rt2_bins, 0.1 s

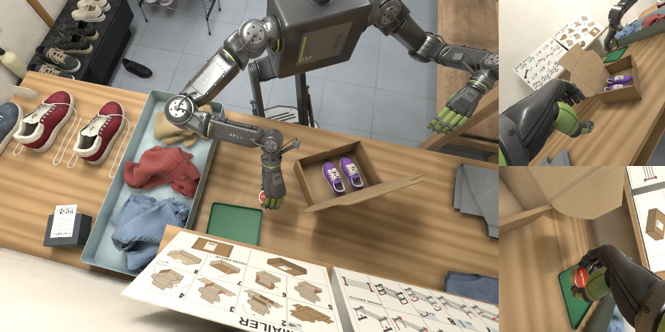R 472 -298 122, 7 -37 -93, 99 16 1, 45, tips 15 17 124, 21 77 125, 4 78 125, -12 70 122, -28 73 109. L 422 307 233, 20 -36 -91, -45 79 -41, 49, tips 15 -15 124, 21 -79 125, 4 -79 125, -12 -80 121, -27 -81 109. Base. Camera 685 -418 1078, -33 9 -94, 29 96 -1

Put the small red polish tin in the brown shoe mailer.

0 128 146 129 128 128 132 175 128 128 128 128 128 128 128 128 128 128 128 128 128 128 128 128 128 128 128 128 128 124 128 128 128 128 128 128 128 128 128 128 128 128 128 128 128 128 128 128
